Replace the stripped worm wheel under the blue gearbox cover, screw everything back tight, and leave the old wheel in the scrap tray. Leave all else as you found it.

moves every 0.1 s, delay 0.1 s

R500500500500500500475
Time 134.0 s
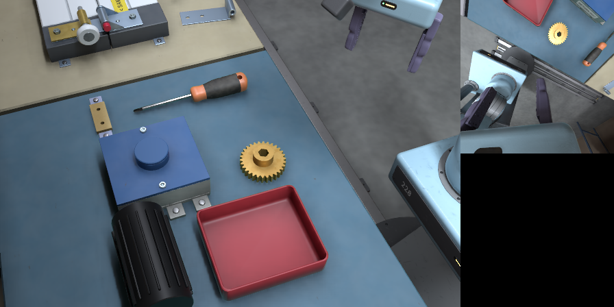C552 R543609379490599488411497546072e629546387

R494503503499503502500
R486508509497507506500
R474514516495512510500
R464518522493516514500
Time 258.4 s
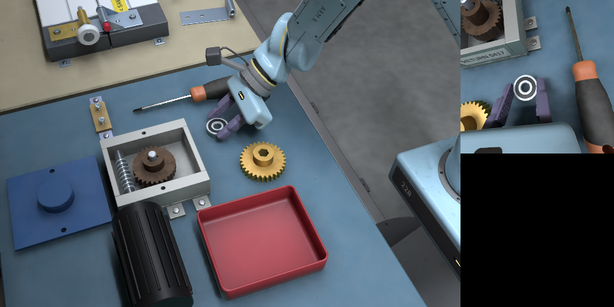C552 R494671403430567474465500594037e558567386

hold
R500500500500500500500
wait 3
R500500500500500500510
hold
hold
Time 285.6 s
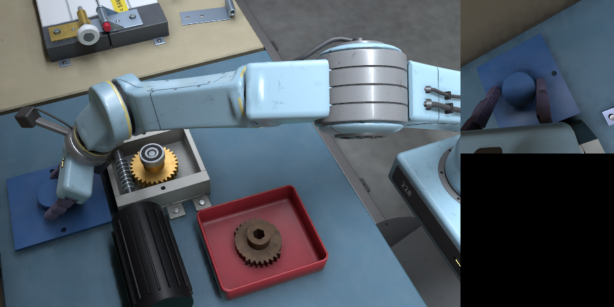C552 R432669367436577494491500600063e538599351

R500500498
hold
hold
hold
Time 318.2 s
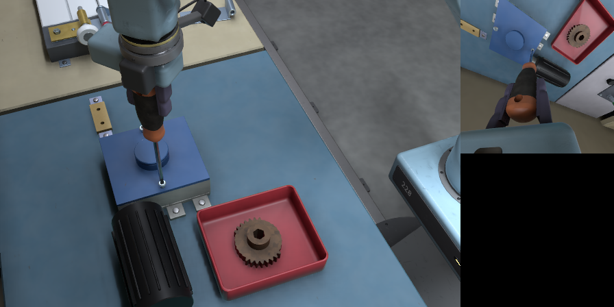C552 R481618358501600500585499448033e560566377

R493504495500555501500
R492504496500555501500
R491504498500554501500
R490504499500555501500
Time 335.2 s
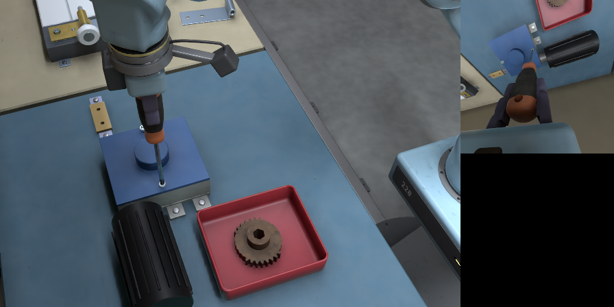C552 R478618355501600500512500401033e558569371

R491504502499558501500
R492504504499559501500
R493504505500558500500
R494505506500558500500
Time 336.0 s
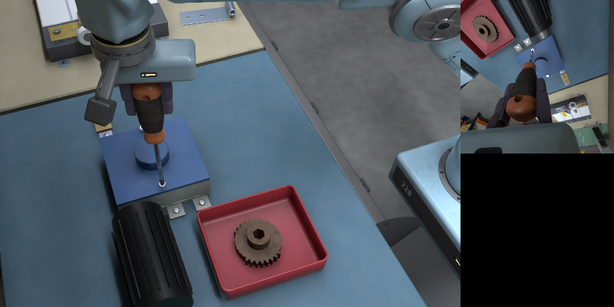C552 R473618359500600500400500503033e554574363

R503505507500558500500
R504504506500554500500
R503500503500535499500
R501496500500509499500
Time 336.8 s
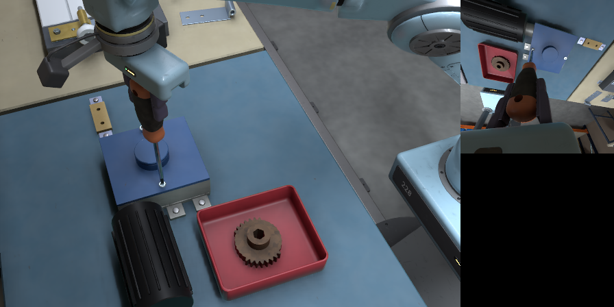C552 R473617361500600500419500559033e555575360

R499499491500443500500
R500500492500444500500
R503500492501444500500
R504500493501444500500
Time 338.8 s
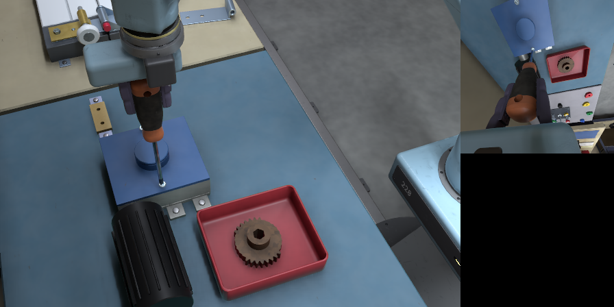C552 R481617361500600500593500538033e560565383

hold
R500499500500499500500
hold
hold
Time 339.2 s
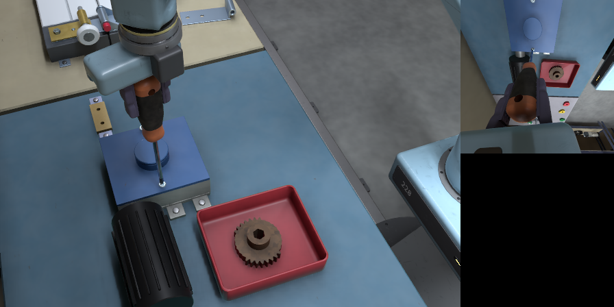C552 R480617362500600500581500559033e559566384

R501505501
R501508501500503500500
R502506498500521500500
R503504495500540500500
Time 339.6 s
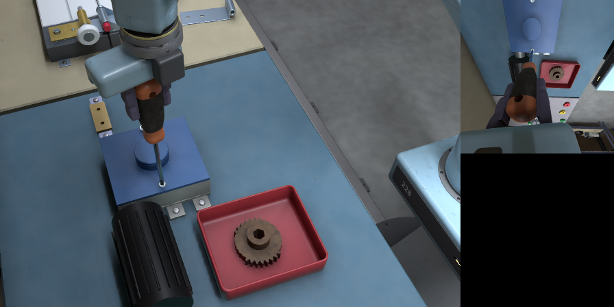C552 R480618362500600500582500557033e560566384

R502504493500549500500
R500504492500551499500
R499504492500552499500
R498504492500553500500
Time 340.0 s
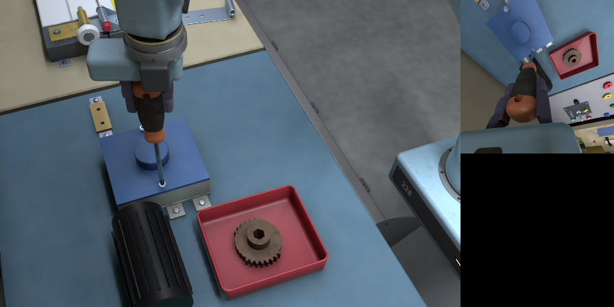C552 R481618360500600500600500494033e561565380

R497504493499553500500
R494504494499552500500
R493504494500553500500
R492504495500554500500
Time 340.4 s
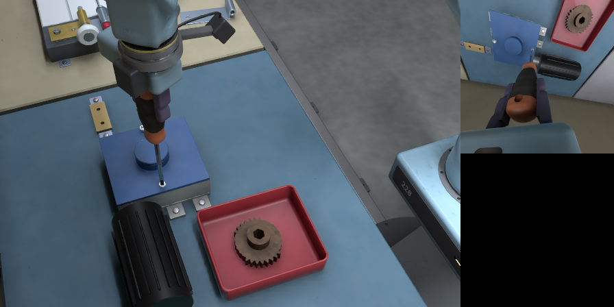C552 R480619357500600500566500425033e560566375

R492504497500555500500
R491504500499555501500
R491504501500555500500
R491504502500557500500
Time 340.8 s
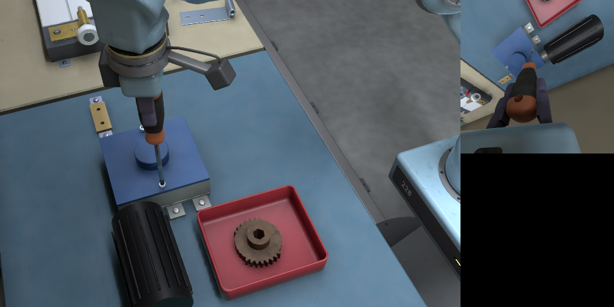C552 R477619355500600500491500400033e558569369

R492504504500558500500
R493504506500558501500
R494504507500558500500
R496504508500558500500
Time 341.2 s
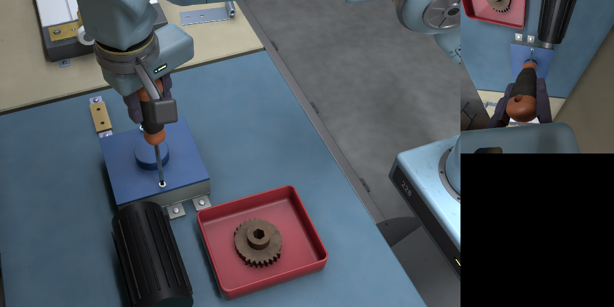C552 R474619357500600500419500441033e555572365

R498505509500558500500
R500505509500558500500
R501505508500558499500
R503505507501558499500
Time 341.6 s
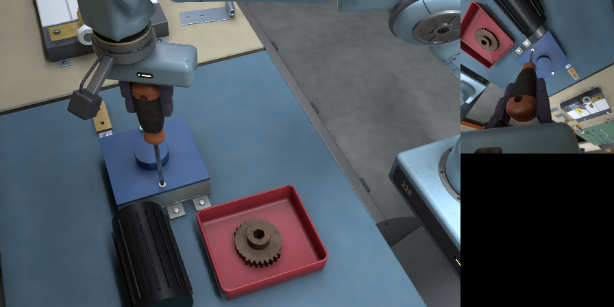C552 R473619360500600499403500523033e555574362

R505504506501555499500
R504500504500536500500
R501496501500511499500
R498495498501482499500
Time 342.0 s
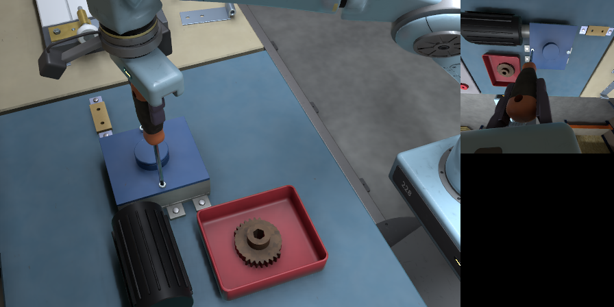C552 R474619363500600500443500582033e556574358

R496497496501457500500
R496499494500445500500
R497499492500444500500
R499500492500444500500
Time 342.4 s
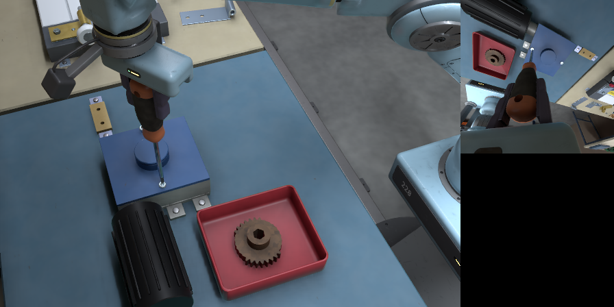C552 R473617361500600500410500543033e554574361

R501500492500443499500
R502500492500443499500
R504500492500443500500
R506499494501444500500
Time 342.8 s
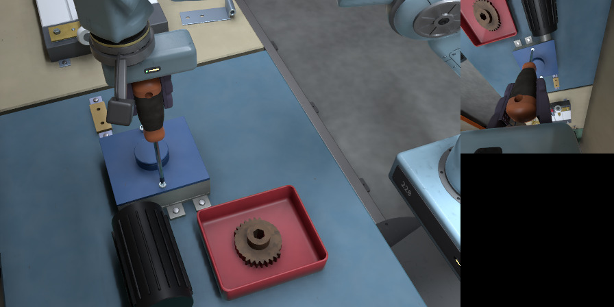C552 R473618357501600500409501460033e554573365

R507499496501444500500
R507500496500443500500
R508500498500443500500
R509500501501445500500
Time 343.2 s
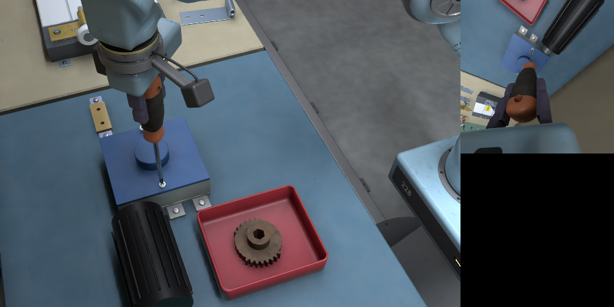C552 R476618355500600500471500404033e557570369

R508500502501446500500
R507499503500446499500
R506500505500446499500
R505500506500447500500
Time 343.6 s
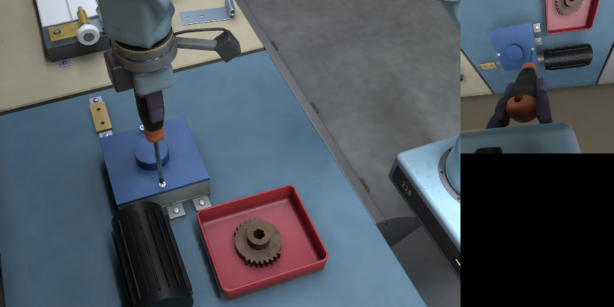C552 R480617356500600500552500415033e559567374

R504499507500447501500
R502500507501449500500
R501500507501448500500
R500500507500449500500
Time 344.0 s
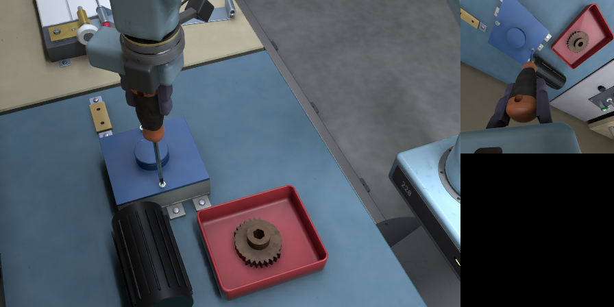C552 R481618359500600500597500477033e561565379

R498499508500450500500
R497500507500453499500
R498500504500471500500
R499500501500490500500
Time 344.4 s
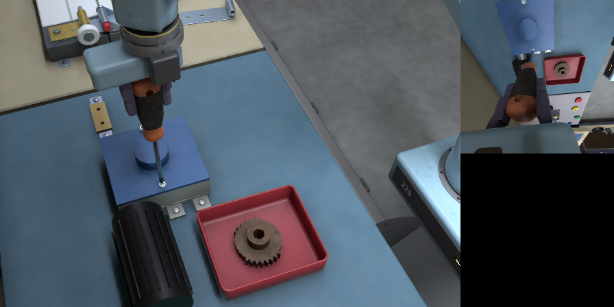C552 R481617362500600500587500550033e560566384

hold
R500500500
hold
R500504500
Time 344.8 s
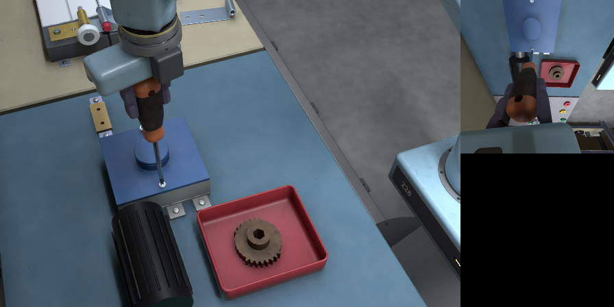C552 R480618362500600500582500557033e559566384

R500508499500503500500
R501506497500521500500
R502504494500541500500
R502504492500550500500
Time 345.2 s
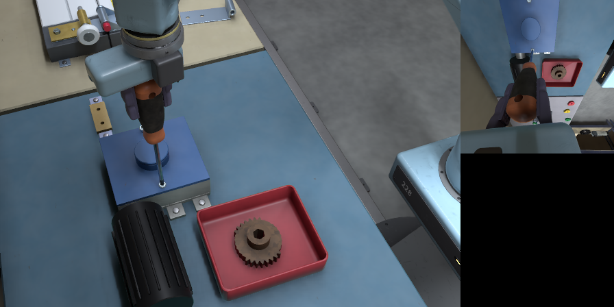C552 R481619362500600499589500546033e560565384

R501504492500551500500
R499504492499551500500
R497504492499552500500
R496504493499552500500
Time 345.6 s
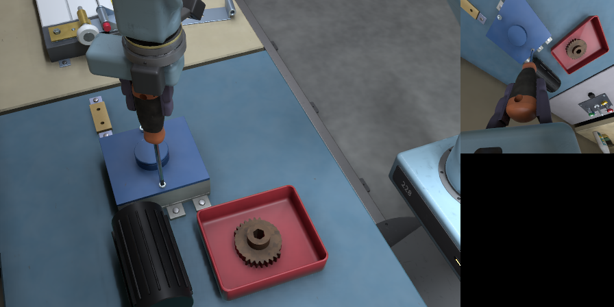C552 R481619359500600500596500473033e561565379

R494504494500552500500
R493504494500553500500
R492504496500554500500
R492504498499554501500
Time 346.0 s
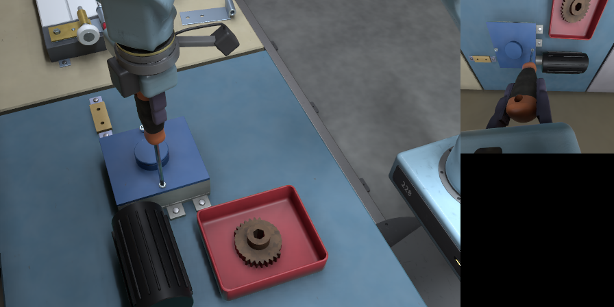C552 R479619356500600500548500413033e559567373

R492504499499552501500
R492504500500548500500
R492504501500546500500
R493504503500545501500
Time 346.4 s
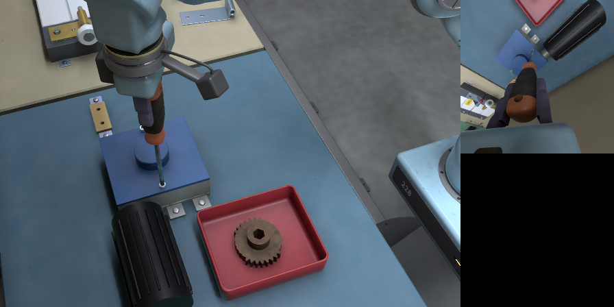C552 R476619355500600500474500403033e557570369

R494504504500546501500
R494504505500545500500
R495504505500545500500
R496504506500546500500
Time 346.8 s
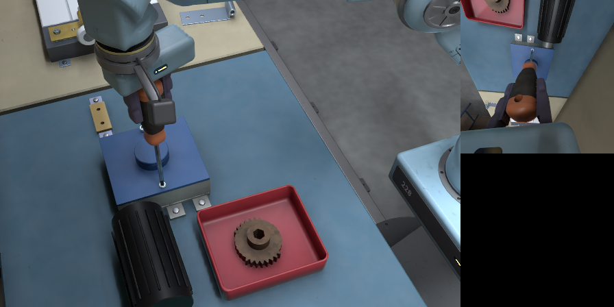C552 R474619357500600500419500441033e555572366

R497504506500545500500
R498504507500545500500
R500504507500545500500
R501504506500545500500
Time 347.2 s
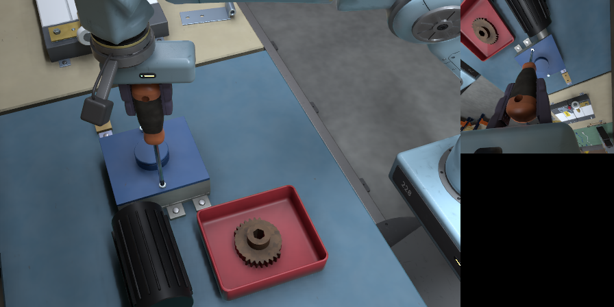C552 R473619359500600500400500505033e554574363

R502504506501546500500e501504487
R503504505501546499500e501504486
R504504505500546500500e502502487
R505504505500546500500
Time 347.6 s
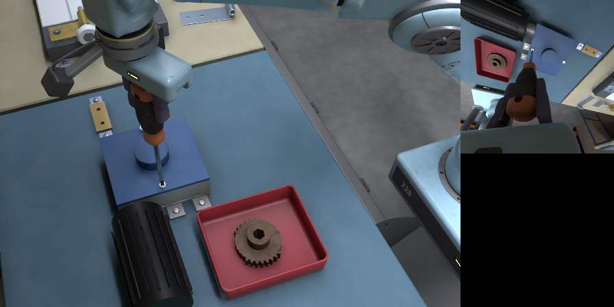C552 R474619362500600500424500565033e555575359

R505504503500546499500
R506504502500547499500
R505504501500535499500
hold
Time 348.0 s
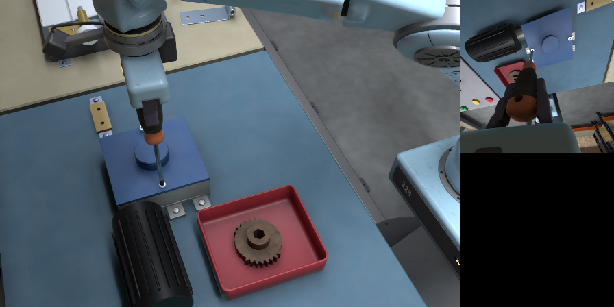C552 R476619364500600499480500598033e557575354

R500504500500507499500
R500500500500500500500
hold
hold
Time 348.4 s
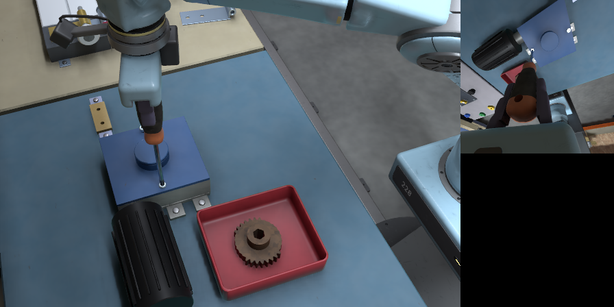C552 R476619364499600499491501600033e557575353

hold
hold
R500495500
R500491500
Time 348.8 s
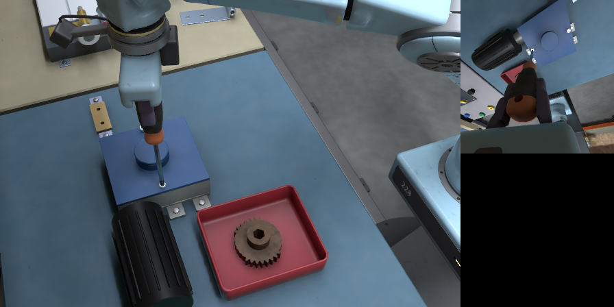C552 R476619364499600500491500600033e557575353

R499491500500497500500
R498493500500491500500
R496492499500474500500
R494490498501458500500
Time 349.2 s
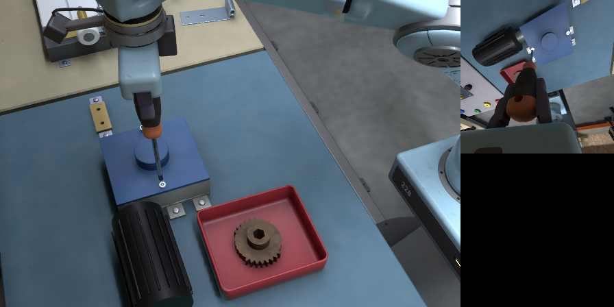C552 R476615364499600500480500598033e557575355

R493490496501451499500
R494492495501448499500
R494494498500447500500
R494495501500448500500
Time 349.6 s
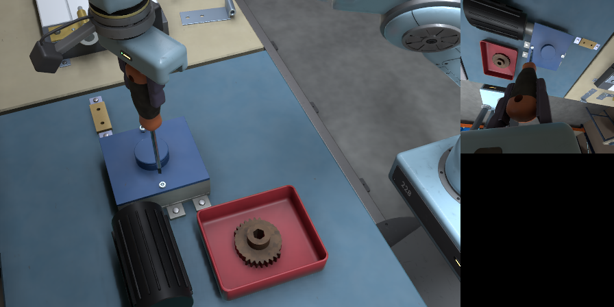C552 R473611362500600500418500557033e554575361

R494498505500449499500
R494500507501449499500
R495500509501449500500
R497500509500450500500
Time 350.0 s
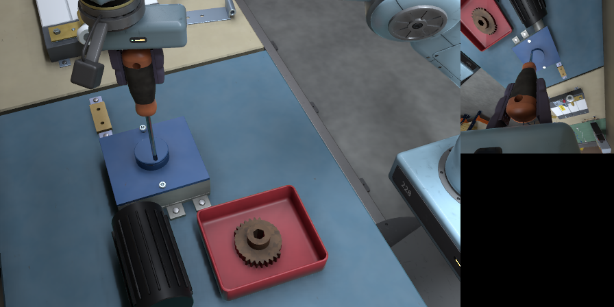C552 R470610364500600500401500483033e550576367

R499499510500449500500
R499500511501449500500
R500500511501450499500
R501500512501450499500
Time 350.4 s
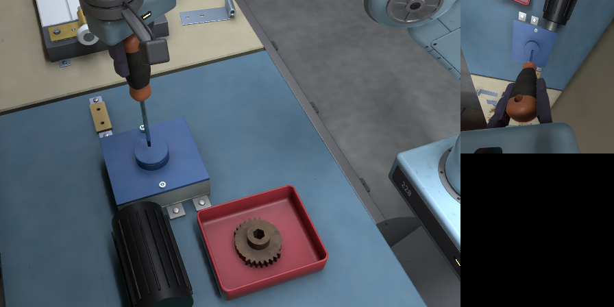C552 R469610369500600500441500419033e550575373

R502499514500450500500
R502499516500450500500
R502500517501451500500
R501500517501452500500
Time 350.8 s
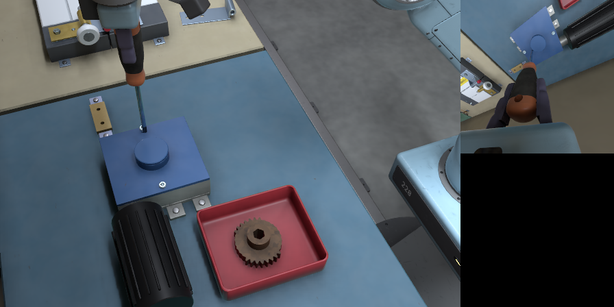C552 R470610375500600500513500401033e550574379

R501499518500452500500
R500500519500452499500
R501502517501451499500
R501505514500449500500
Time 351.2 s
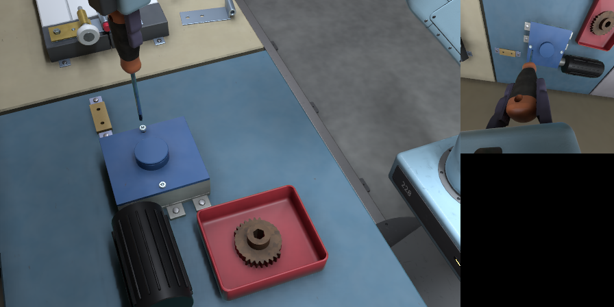C552 R470611383501600500576500434033e551573386

R501507511500447500500
R500508509500448500500
R500509507500450500500
R499507506500459500500
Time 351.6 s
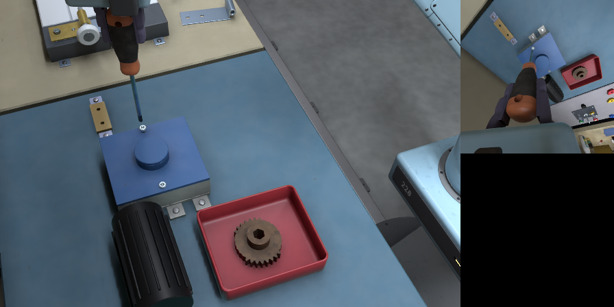C552 R470614388500600500600500508033e551573391

R499505504500471500500
R499503502500485500500
R500500501
hold
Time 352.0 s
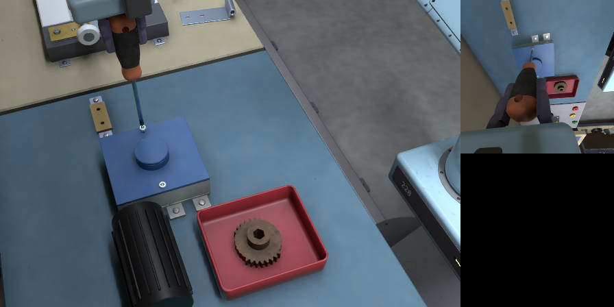C552 R470616389500600500590500543033e551573394

hold
R500505500
R500510500500503500500
R501507497500521500500
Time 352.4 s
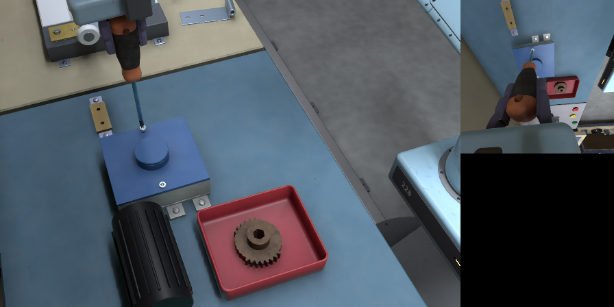C552 R470617389500600500591500542033e551573394

R501504495500540500500
R500504493500548500500
R499504492500551500500
R497504492500552500500
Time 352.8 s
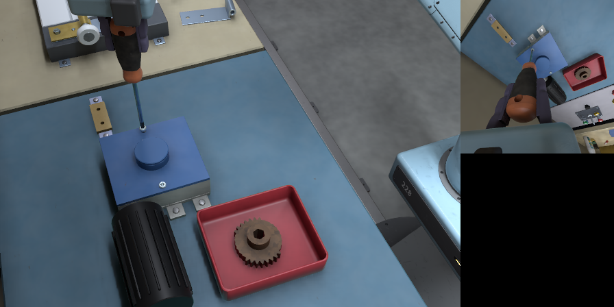C552 R471617387500600500599500485033e552572391

R496504493500552500500
R494505494500553501500
R493505495500554500500
R492503496500554500500
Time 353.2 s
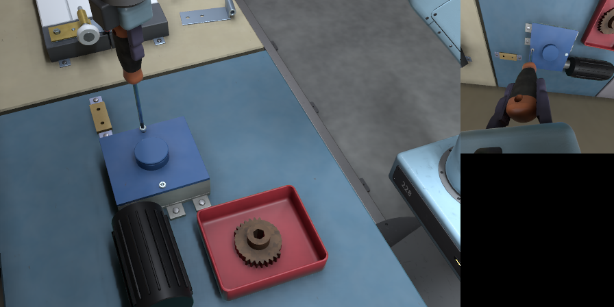C552 R469618384500600500559500419033e551573386

R491503498500555501500
R491503499500555501500
R491503501500556501500
R491503502500557501500
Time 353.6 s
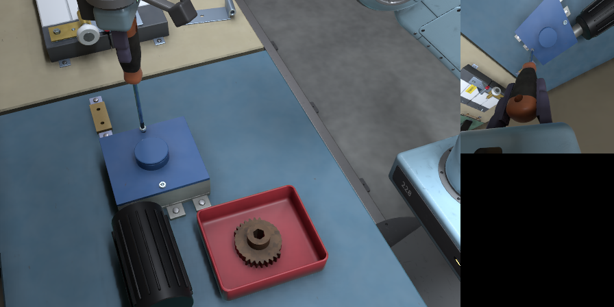C552 R466618383500600500481500402033e547576382

R492503504500557501500
R492503506500557500500
R494503507500558500500
R495504508500558501500
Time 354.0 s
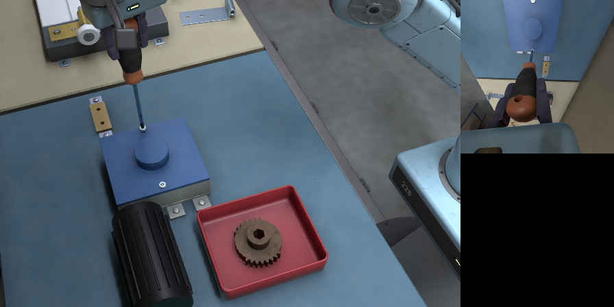C552 R463618385500600500413500450033e543581380

R498504508500557501500
R499504508500556500500
R500504508500554500500
R502504508500554500500
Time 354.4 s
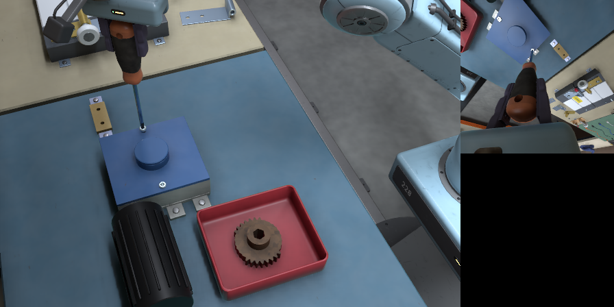C552 R462618388500600500405500532033e542583378

R504504507500555500500
R505503505501553500500
R503500503501537500500
R501496501
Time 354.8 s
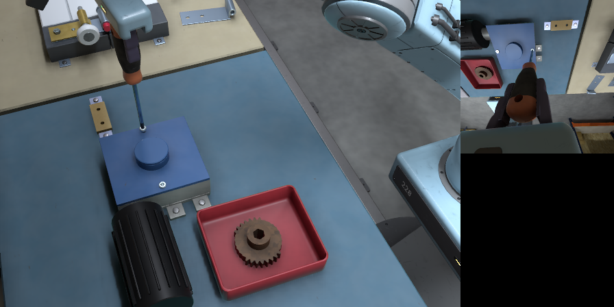C552 R464618391500600500455500589033e542583375

R498494499500485500500
R496496497500460500500
R494499495500448500500
R495500493501447500500
